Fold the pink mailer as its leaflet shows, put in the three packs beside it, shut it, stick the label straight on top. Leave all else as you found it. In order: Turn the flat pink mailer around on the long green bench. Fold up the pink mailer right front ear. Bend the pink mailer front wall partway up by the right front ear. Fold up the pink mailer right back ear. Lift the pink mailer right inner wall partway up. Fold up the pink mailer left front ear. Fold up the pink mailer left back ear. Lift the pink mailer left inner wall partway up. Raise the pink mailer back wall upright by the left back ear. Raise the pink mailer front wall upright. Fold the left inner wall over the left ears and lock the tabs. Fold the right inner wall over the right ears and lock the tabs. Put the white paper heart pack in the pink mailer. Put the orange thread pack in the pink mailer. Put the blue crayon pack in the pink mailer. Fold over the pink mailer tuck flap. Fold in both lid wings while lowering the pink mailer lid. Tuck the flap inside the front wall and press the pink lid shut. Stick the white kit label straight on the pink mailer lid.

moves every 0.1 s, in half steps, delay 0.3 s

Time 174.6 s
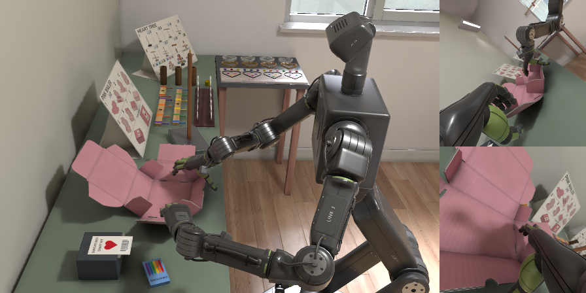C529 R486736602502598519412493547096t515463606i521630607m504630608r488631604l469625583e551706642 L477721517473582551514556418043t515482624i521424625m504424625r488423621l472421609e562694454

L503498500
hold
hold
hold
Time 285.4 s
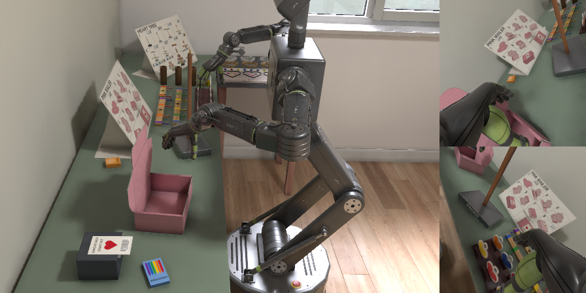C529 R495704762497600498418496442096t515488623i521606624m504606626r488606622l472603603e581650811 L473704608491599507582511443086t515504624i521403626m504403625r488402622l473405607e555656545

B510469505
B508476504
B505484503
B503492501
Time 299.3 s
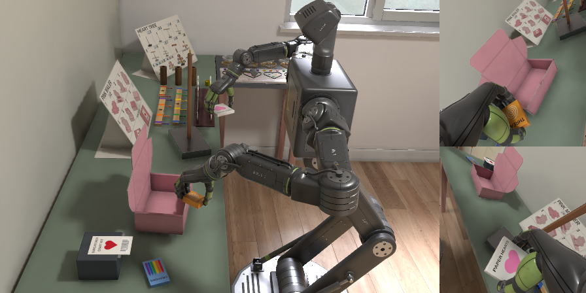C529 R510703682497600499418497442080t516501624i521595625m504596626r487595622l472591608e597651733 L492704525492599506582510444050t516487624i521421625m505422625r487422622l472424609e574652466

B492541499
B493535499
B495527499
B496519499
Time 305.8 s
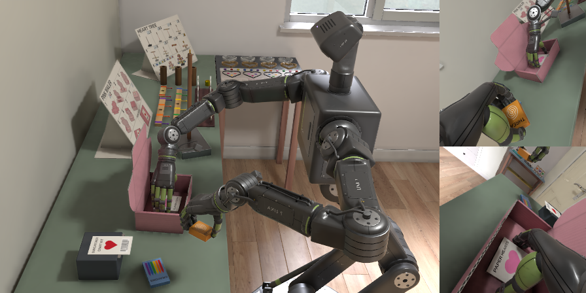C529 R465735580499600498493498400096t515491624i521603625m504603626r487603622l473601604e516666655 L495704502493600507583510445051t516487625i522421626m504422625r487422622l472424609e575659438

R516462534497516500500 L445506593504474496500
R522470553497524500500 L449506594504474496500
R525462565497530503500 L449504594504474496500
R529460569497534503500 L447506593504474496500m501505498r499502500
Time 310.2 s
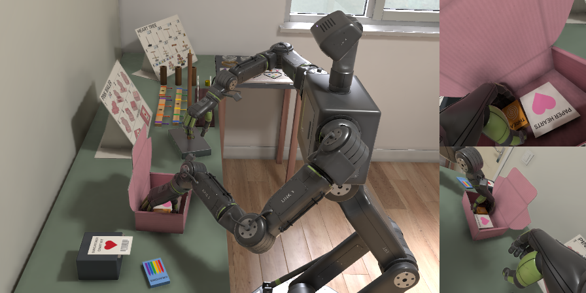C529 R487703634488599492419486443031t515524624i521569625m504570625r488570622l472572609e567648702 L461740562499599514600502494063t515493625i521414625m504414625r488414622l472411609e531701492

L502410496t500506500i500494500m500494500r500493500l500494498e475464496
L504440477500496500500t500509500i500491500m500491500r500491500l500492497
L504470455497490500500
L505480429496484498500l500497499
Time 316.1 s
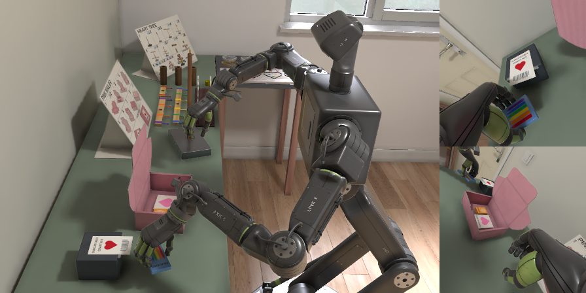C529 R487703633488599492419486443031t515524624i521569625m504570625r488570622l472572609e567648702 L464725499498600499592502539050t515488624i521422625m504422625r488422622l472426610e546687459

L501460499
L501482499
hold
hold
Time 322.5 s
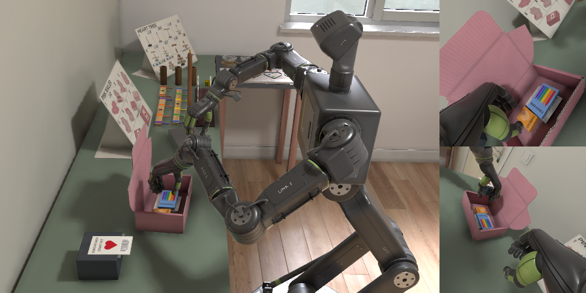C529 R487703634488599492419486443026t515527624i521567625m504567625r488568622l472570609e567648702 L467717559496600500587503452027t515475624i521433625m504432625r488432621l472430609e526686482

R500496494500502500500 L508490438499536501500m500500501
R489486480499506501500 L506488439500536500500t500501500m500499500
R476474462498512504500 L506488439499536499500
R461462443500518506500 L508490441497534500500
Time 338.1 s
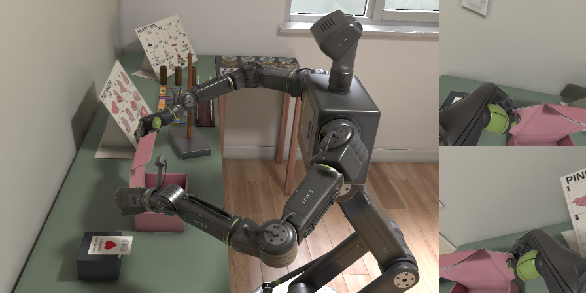C529 R442701613483554417402500520000t517544621i521556624m504557624r488556621l473556609e538660686 L443702533482553583598500522000t515461624i521448625m504447625r487448622l472450609e541680458

R514502495500520500500 L515502505501480499500
R519502494500524500500 L518502508501474499500
R523502489499530499500 L521502511500470500500
R524502488499532499500i500489496m500492497r500498499 L522502512500470500500
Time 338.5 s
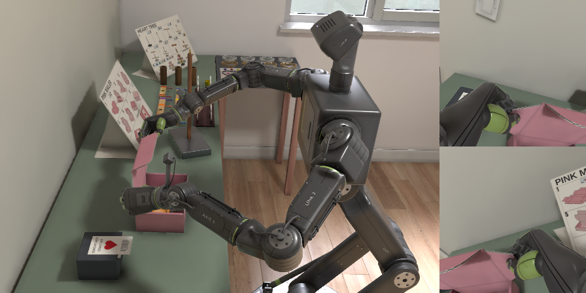C529 R445701612473553420405500532000t516544622i520556624m504558625r488557621l473555609e542668688 L446702533471553580594500534000t515461624i520448625m504447625r487447622l473450609e545684458

R523502484500530500500 L522502515501468499500
R523502481500530500500 L521502519501468499500
R523502475499530499500 L522502523501470499500
R522502471499530499500 L522502526501470499500
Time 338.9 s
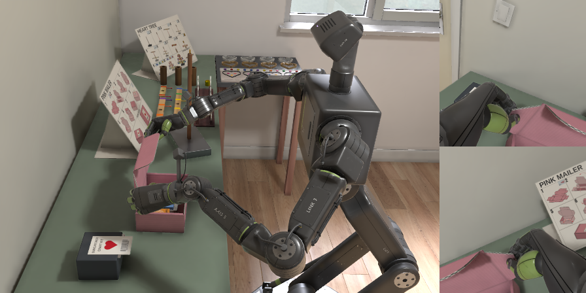C529 R448701611454553429416499554000t516544622i521556624m504558625r487557621l473555609e545677686 L450702534453553570583501556000t515461624i520448624m504447625r487447622l473450609e547694463

R521500467499530499500 L519502532501470499500
R521500461499530499500e468534448 L517502539501470499500
R518500455499526499500e465530442 L517500544501474499500
R513500452500520500500r500500501e467526441 L513500549501480499500
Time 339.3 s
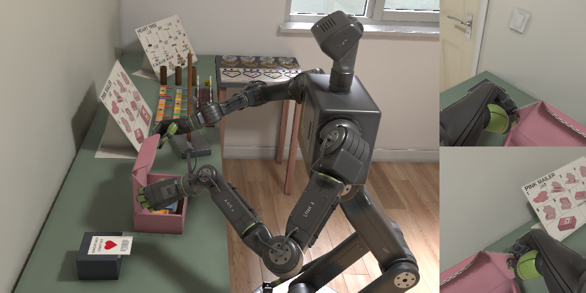C529 R452701608441553440428499570000t516544622i521556624m504558625r487557621l473555609e542685679 L453702537439553559570501571000t515460624i520447625m504448625r487450621l473450609e546703474

R508500459500514500500t501516493m501494498r500499500 L509500541500488500500
Rt500518492i499487495m500497498 L505500526500496500500t500478491
hold
hold
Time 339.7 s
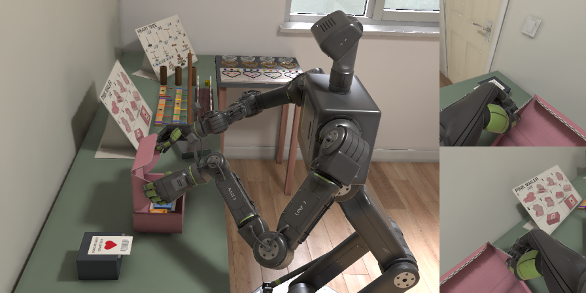C529 R454701601430553452443499582000t518542623i521558625m504555624r488556621l473555609e535690668 L455702544429553547555500583000t517461624i519446625m504448625r488452620l473450609e542708487

hold
R507506488499494499500 L507504516501504499500
R513514488499492499500t498517492i500487495m501497499r500499500 L512510522t498479490i501513495
R522522488 L520518522501504499500
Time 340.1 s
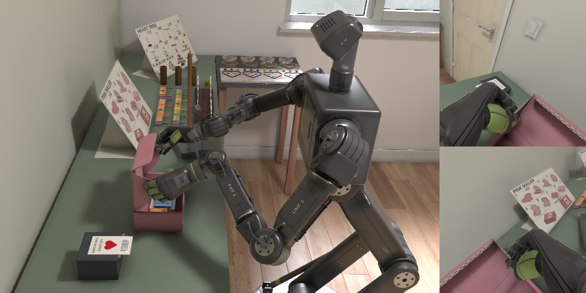C529 R454701600429552454445499584000t518542623i521558625m504555624r488555621l473555609e535691667 L455702545428553545553501585000t517461624i519446625m504448625r488452620l473450609e542708488

R527526488 L526524519
R529530487 L528526518e516510493
R529532487 L528530515e516508491
R527534488 L525532515
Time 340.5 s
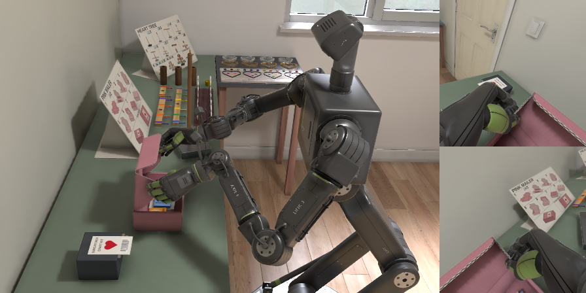C529 R457703600428551453445499583001t517542623i521560625m504556625r488554621l473555609e537693669 L458704546427552543551501586000t517461624i522445626m504447625r488452620l473450609e544710488

R524536488 L525536515
R522536488 L522538515
R522536488e511506503 L519538512t500479492i498513495m500507497
R519530488 L517532512
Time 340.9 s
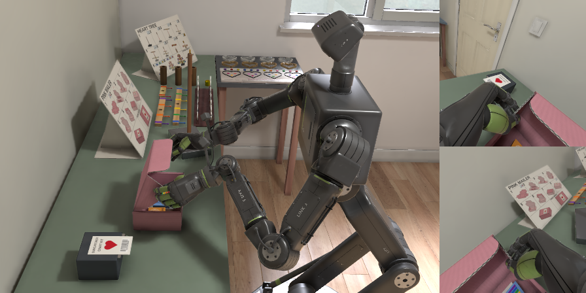C529 R462709600428552453445499583002t516542623i522561625m504557625r488554621l473555609e541696670 L464709547426551544552501586000t515461624i523445626m504447626r488452620l473450609e549712487

R513522488 L511526512
R507516488 L507520510
Lt503478491i497514495
hold
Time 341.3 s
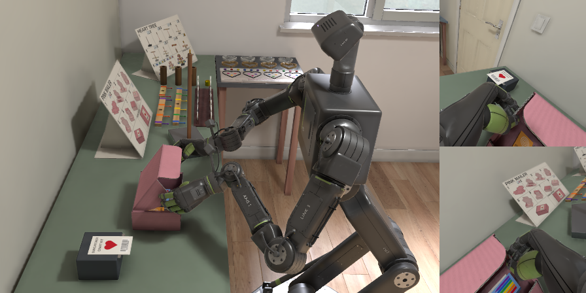C529 R465714600428552453445499583003t516542623i522562626m504557625r488554621l473555609e543697670 L467714547426551544552501586001t513462624i523444626m504447626r488452620l473450609e552714486

Rt500516493r500499500
Rt500519491i498480492m500494497 Lt504475489i498518492m501509495
R505508487t501522489i498478491m500493497r500498499 L504512510500506494500t505472487i498520491m501510495r501501500
R507514488t501523488 L504516510
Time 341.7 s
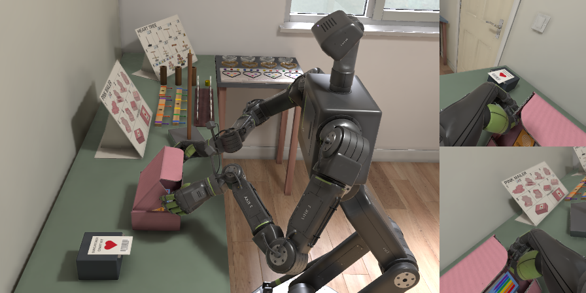C529 R466715600428552453445499583002t516542623i522562626m504557625r488553621l473555609e543697670 L467715547426551544552501586001t513461624i521444626m504446626r488452620l473450609e553714486

R509516489i499478491 L507518510t505472487i497519492
R509518489t501518492i500483494m501494498 L507516510
R506512492t500506498i500494498m500498499 L505512509i496521491
R504506496t500499500i500501500m500501500r500502500l500501500 L503508503
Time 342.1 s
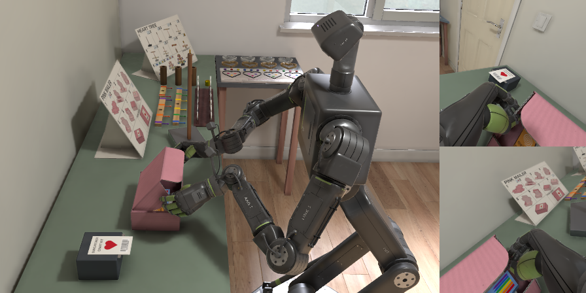C529 R466716600428552453445499583002t516543622i520561625m504558625r488552620l473555609e544698670 L468717547426552543551501586000t515461624i523444626m504447626r488452620l473450609e554715486

R503502500t500497500i499504500m500503500r500504500l500504500 L503506500
R506504503t499500500i499500500m500501500r500501500l500501500 L501502499t499473487i497519492
R517510509504494496500t500499500i500502500m500502500r500502501l500502500
R528516515507490496500t500489501i500508500m500509500r500510501l500509500 Li495519491m500508496
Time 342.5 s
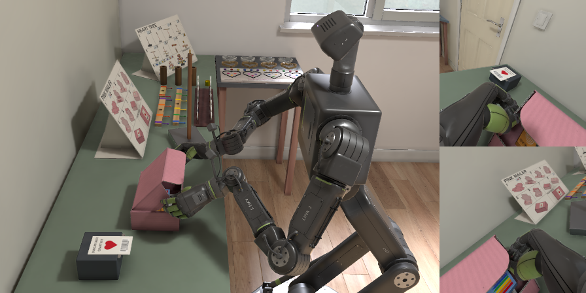C529 R467717600429552452443500582006t516540623i521563625m504559625r488553620l473556609e545698671 L468718547427553544552501586000t519461624i524445626m504448625r488453620l473450609e554715486

R526514525514486492500t499472500i500523499m500519499r500524501l499523501 L504500502
R519502532520480489500t499465499i500522499m500517500r500522501l499520501
R512488530523476489500t500468498i500512500m500516500l499518500e504448545
R506478524524476491500t500478497r500511500l500510499e499444542 Lt497475488
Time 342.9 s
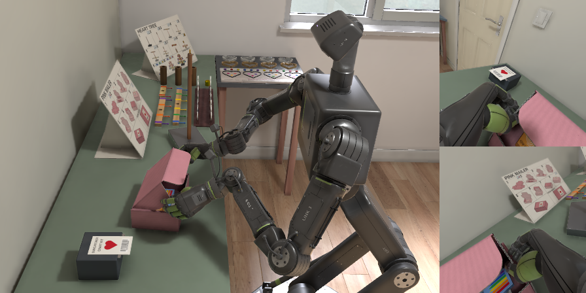C529 R471720603435557450438497578027t515528624i521572625m504568625r487564621l473566610e548696676 L468718547428553545553500585000t519460624i525446626m504452623r488453620l473450609e554715485

R501468521524474491500t501490498i500498501r500507500
R497460517524474491500t502498499
R495454513523474492500t501503501 Lt498475488i494519491l502501499
R495452513523474492500t500511503
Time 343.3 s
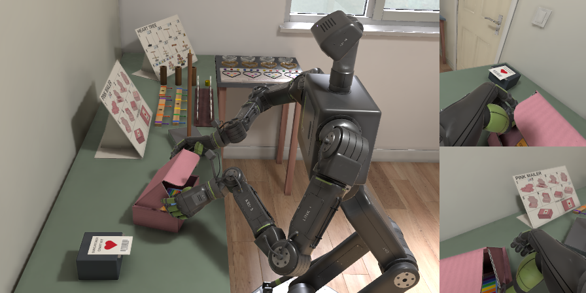C529 R473717609448570451425490565074t514495621i521585625m504583625r487583621l472585609e549684685 L468718547429553546554500584000t518459624i525446626m504456622r488453620l473450609e555714485

R493450512523474492500t499513503
R493450510523474495500t499511502 Ll503502499
R493454507523474495500
R492456500523472492500t500503500
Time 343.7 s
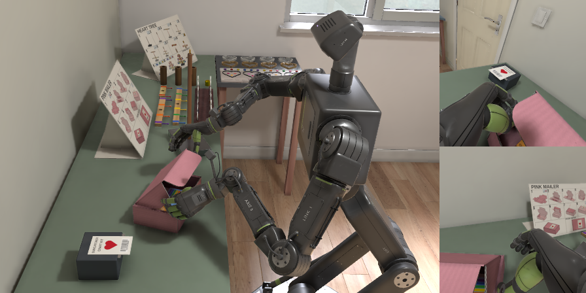C529 R472706613464582456412485545064t515505624i521584626m504584625r488584621l472586609e548674690 L468719547429553546554500584000t518459623i525446626m504456622r488453620l473449609e555714485

R489460491523472492500 Lt497476489i494520491l504502499
R488462481521474494500
R485468473523474495500e460470477
R484470463524474494500 Lt499476489i496522490m500501500l497498500
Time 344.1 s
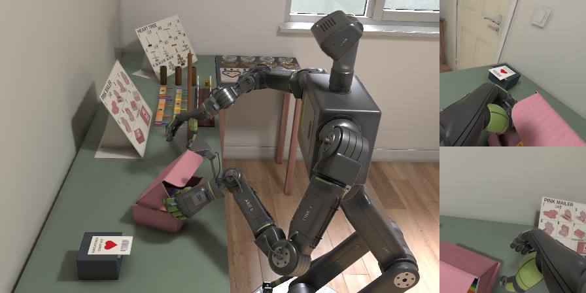C529 R470698613475590464405484526059t515510624i521584626m504584625r488584621l472586609e545666690 L468719547429553546554500584000t518459623i525446626m504456622r488453620l474448609e555714485

R483472458524474494500
R483474456523474492500
R483478447521474494500 Li498524489m500502499
R482486434521474494500
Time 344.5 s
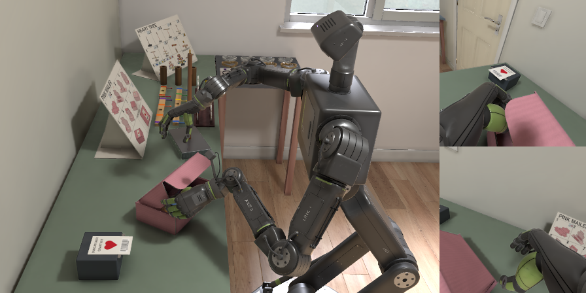C529 R467693607486596476401486504059t515510624i521584626m504584625r488584621l472586609e535660684 L468718547429553546554500584000t516457623i521445626m504455622r488453620l475449608e555714485

R480496417523474495500
R481502406523474495500
R486504417517480495500e453482423
R491502440511486498500
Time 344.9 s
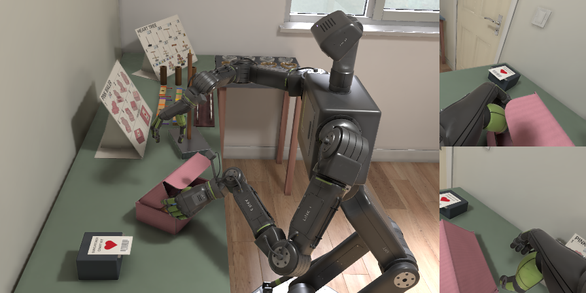C529 R463690594495599490402493483059t515510624i521584626m504584625r488584621l472586609e523656671 L468718547428553546554500584000t516457623i521445626m504456622r488453620l474448608e555714484

R497498470506492500500 L503500500
R500498492
Ll500499500
hold
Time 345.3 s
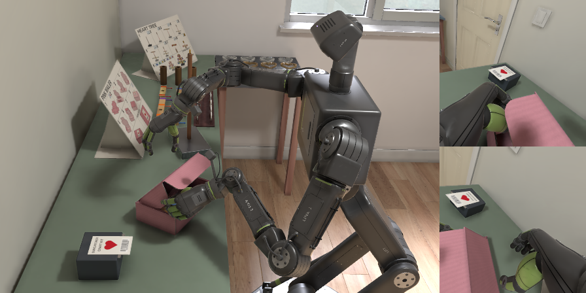C529 R460691580498600500404498471059t515510624i521584626m504584625r488584621l472586609e515653658 L468718547429553546554500584000t516457623i521445626m504456622r488453620l474448608e555714485

hold
L503500500500494500500l498499501e494500505
L504500502500488500500
L503500503499484499500
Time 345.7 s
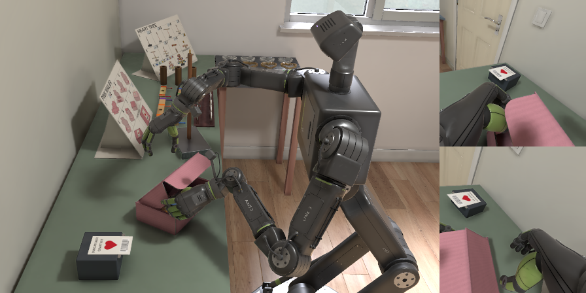C529 R460691581498600499404498471059t515510624i521584626m504584625r488584621l472586609e515653658 L468718547429553546554500584000t516457623i521445626m504456622r488453620l475447608e555714484

L503502506499480499500l499501500
L501502504499476499500
L503502503499476499500
L503502503499476499500
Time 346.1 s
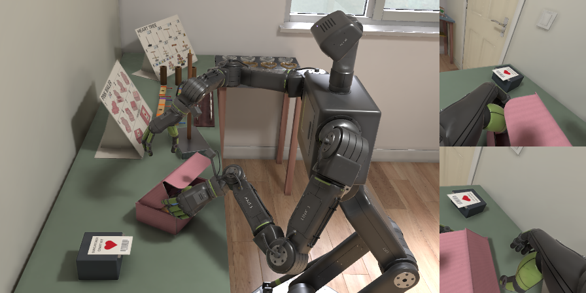C529 R460691581498600499404498471059t515510624i521584626m504584625r488584621l472586609e515653658 L468718547424553538544499590000t516457623i521446626m504456622r488453620l474447609e553716490

L503502503499476499500
L503502503499480499500
L501502501499486499500
L501502501499492499500
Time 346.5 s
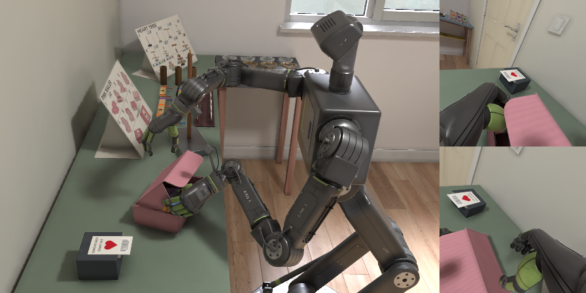C529 R460691581498600499404498471059t515510624i521584626m504584625r488584621l472586609e515653658 L468718547419553525529499596000t516457623i521446626m504456622r488453620l474448609e552718499

hold
Lt500477490i498524488
L501500499499498499500
hold
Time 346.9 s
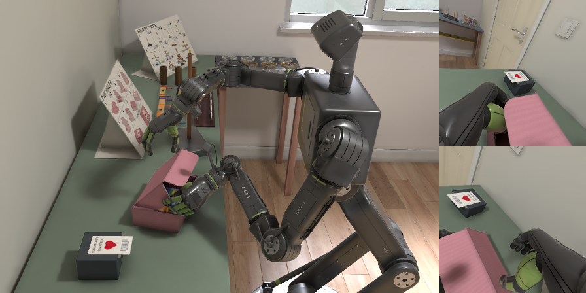C529 R460691581498600499404498471059t515510624i521584626m504584625r488584621l472586609e515653658 L468718547417553520523499597000t516457623i521446626m504456622r488453620l474448609e551719503

hold
R508500500500508500500 Lt501473486i498526486m501503498r500501500l499500500
R517502501500518500500 Lt502469483i498528485m501504498r500501499
R524504499500526500500 Lt502467482i498530484m501505498l500501500
R528506501500532500500 Lr500501499
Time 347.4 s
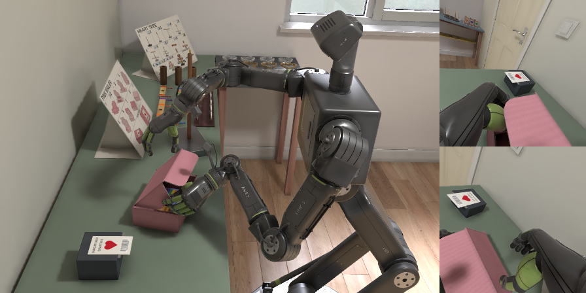C529 R460691581498600499404498473059t515510624i521584626m504584625r488584621l472586609e515653658 L468718547417553519522500597000t516457624i521446626m504456622r488453620l474448609e551719503

R531508501500536500500 Lm500505497
R531508501500536500500 L499500499
R528514501501532499500
R527522499501526499500
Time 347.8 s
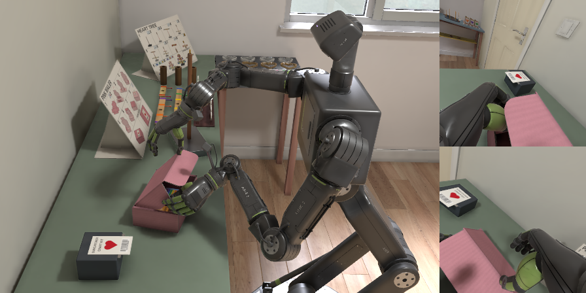C529 R466693581498600499400498499059t515510624i521584626m504584625r488584621l472586609e514654656 L468718547417553519522500598000t516457624i521446626m504457622r488454619l474449609e551719503

R518530499500516500500
R509532497500506500500 Lt501476488i498524489m501503499l499500500
R503526500e500506497 Lt500491497i499508497m500501500
R503522500 Lt500501500i500499500m500499500r500499500l499499500
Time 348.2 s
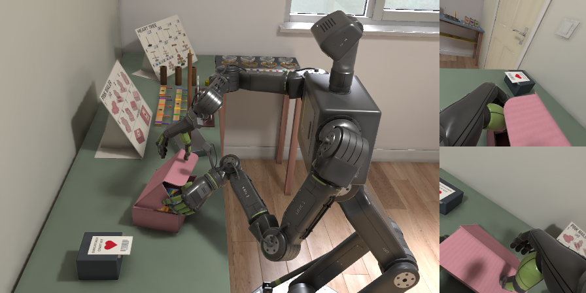C529 R471698581498600500401498515059t515510624i521584626m504584625r488584621l472586609e513657652 L468718547417553519522500598000t516457624i521445626m504458621r488454619l474449609e551719503

R503520500 Lt500503500i500497500m499497500r500496500l498497500
L500496500t500504500i500495500m499494501r500495500l497494501
L511494498t499515500i500485500m498482502r499485502l494483502e499498496
Rt502501501 L524492491500500497500t499517500i500491499m499485502r499488502l495483501e507502488
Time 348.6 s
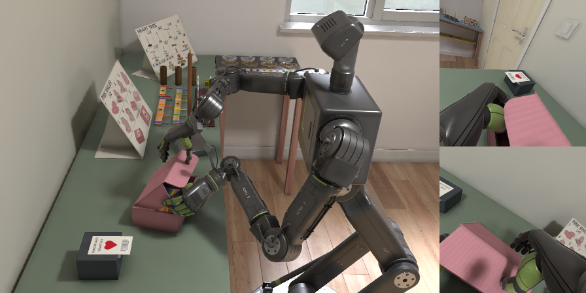C529 R471700581499600499401499516060t514509624i521584626m504584625r488584621l472586609e513657652 L468719547417552519522500597000t516459624i521444627m504457622r488453619l477449608e552719503

L538492479500508497500t499517499i500495499m500486502l496486500e535510476
L544490465500516497500t500503500i500501499m501492502r500493501l499495500e551510455
R503498500 L534490454497524497500t500497500m501495501l500500501
L521490453497530497500m501497501l500502500
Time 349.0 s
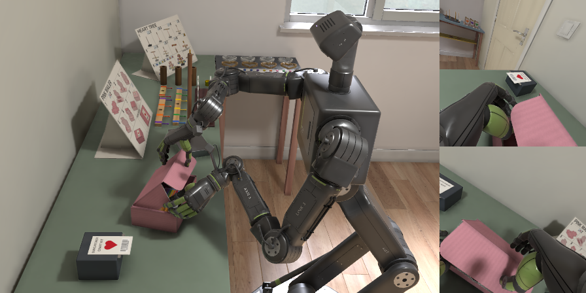C529 R471702581499600500401499516058t515511625i521584626m504584625r488584621l472586609e513658652 L473718545418553521525500597023t515475624i521433626m502440624r487440621l472432609e555720500

L511490457497534497500t500497500
L506488462497534497500
Rt500499499 L503488468496534496500
L502486470496534496500e513442411
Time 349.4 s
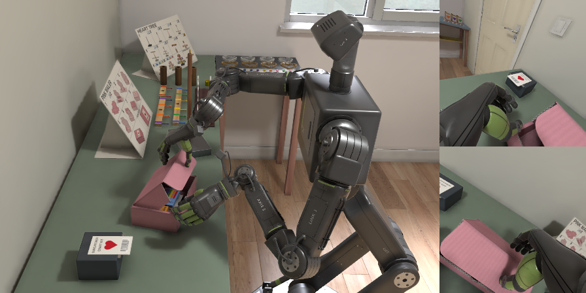C529 R471702581498600500401498516059t516510625i521584626m504584625r488584621l472586609e513658652 L478716536425556537544501590023t515473624i521434626m504435625r488435621l472432609e563717482

L501488472497534497500e513434414
L500486470499534496500
L498486472499534496500
L499486473497532497500
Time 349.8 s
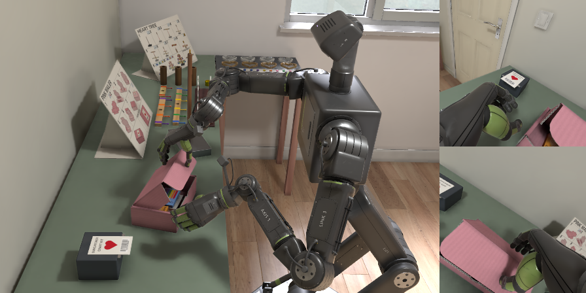C529 R471702581498600500401498516059t516510624i521584626m504584625r488584621l472586609e513658652 L479714530438559553566501575022t515472624i521434626m504435625r488435621l472432609e567705463

Rt499500500 L499490479497526497500
L500492486499520499500
L500494492
hold
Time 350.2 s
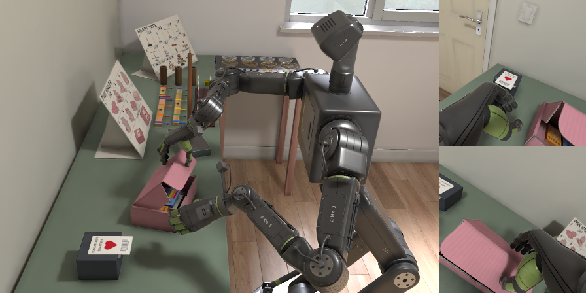C529 R471702581498600500401498516060t515510624i521584626m504584625r488584621l472586609e513658652 L479712524454561564581500558022t515472624i521434626m504435625r488434621l472432609e570690450

Rt500500501
hold
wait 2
L503498503
L501498504
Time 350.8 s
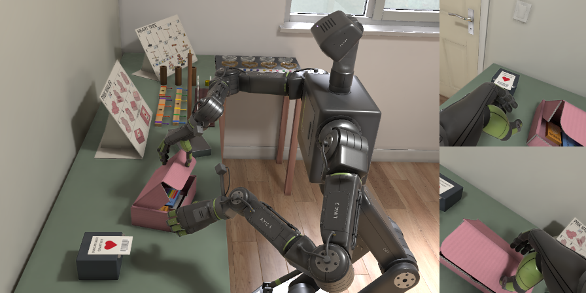C529 R471702581498600500401498516059t515510625i521584626m504584625r488584621l472586609e513658652 L479712523457561566584500555022t515472624i521434626m504435625r488434621l472432609e570687448

hold
hold
Rt500500499
hold
R504504502
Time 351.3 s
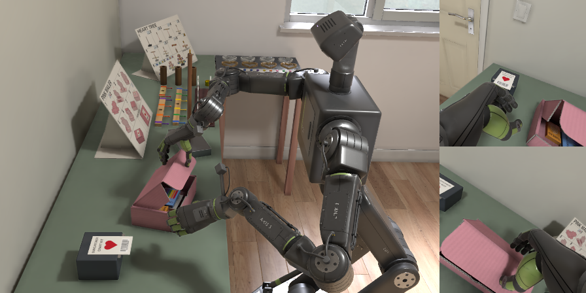C529 R471702581498600500401498516059t515510625i521584626m504584625r488584621l472586609e513658652 L479712523457561566584500555022t515472624i521434626m504435625r488434621l472432609e570687448

R507514502500502500500
R511524503500502503500t500501500i500499499m500499500
R517532501501502507500
R517532501504502516500t500505501r500495500l500495500
R513524502503500524500t500509500i500498500m500498500
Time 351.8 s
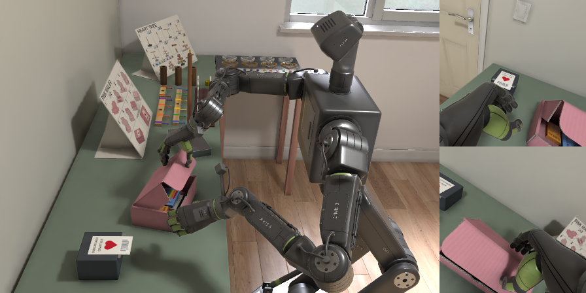C529 R472705581498600500401498516059t515510624i521584626m504584625r488584621l472586609e513660652 L479712523457561566584500555022t515472624i521434626m504435625r488434621l472432609e570687448

R507516502502500528500t500509500m500498500r500495500l500495500
R504510502503500527500i500496501m500497500r500497500
R501508501503500527500i500495500m500496499r500497500l500498500
R500508503505500526500t501505500i500495500m500495500l500498500
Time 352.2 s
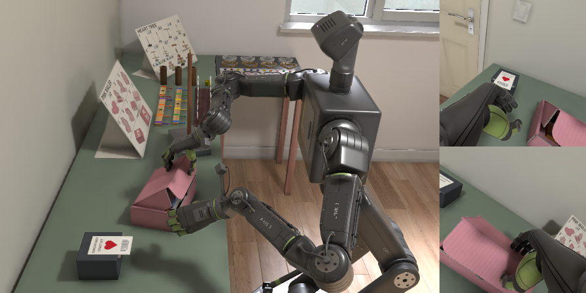C529 R474710581485599502403485517053t515515624i521583625m504583625r488580621l472581609e514664652 L479712523457561566584500555022t515472624i521434626m504435625r488434621l472432609e570687448

R500508503503502524500i500495500r500497500l500497500e497504491
R500506503504502521500t501505500i500496500m500497500e497504491
R500502503502500514500t501506499i500495499m500496499r500497500l500497500
R500502503501500507500r500497500l500497500
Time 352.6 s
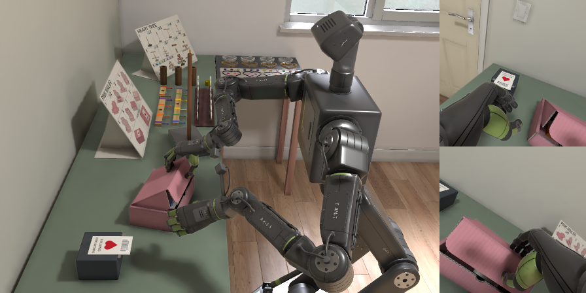C529 R473712581467594506407466516047t515518624i521580625m504579625r488577622l472579609e514666650 L479712523457561566584500555022t515472624i521434626m504435625r488434621l472432609e570687448

R500500503t500506499i500495499
Rm500497500r500499500
Ri500497500
hold
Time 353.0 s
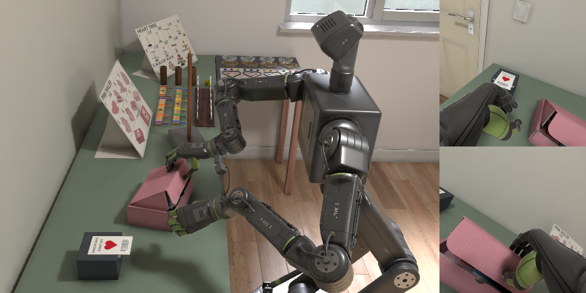C529 R473712581458591507411458516042t515520624i521577625m504577625r488574622l472575609e514667649 L479712523457561566584500555022t515472624i521434626m504435625r488434621l472432609e570687448

Ri500496500l500499500
L491498505499504499500
L471498510497510500500
L446496518493516501500
L424494524493522501500e433498522
L411494528490526501500e421490527
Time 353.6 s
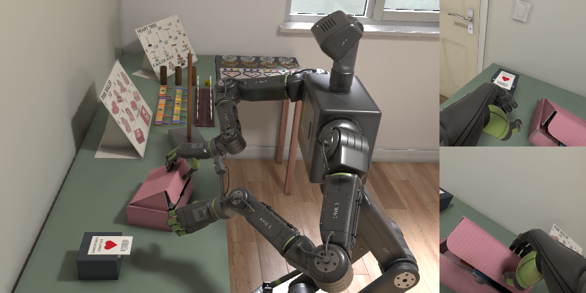C529 R473712581458591507411458516042t515520624i521577625m504577625r488574622l473574609e514667649 L477712524458562567585500553022t515472624i521434626m504435625r488434621l472432609e568687449

L407494529490526501500e417486531
Rt500506500r500499500 L408494534490528501500
Rm500497500 L410498538490528501500
L412502547491528503500
